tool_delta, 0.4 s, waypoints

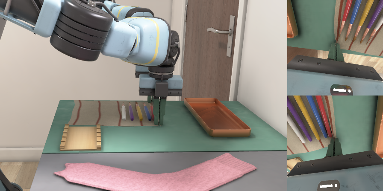R 54 325 970, 1 100 1, 100 -1 5, 2. L 39 325 1182, -1 100 0, -100 -1 -5, 2. Base. Camera 339, 1 26 97, 100 -4 0

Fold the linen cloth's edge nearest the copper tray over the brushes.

R500495490500500500499 L499505490500500500498
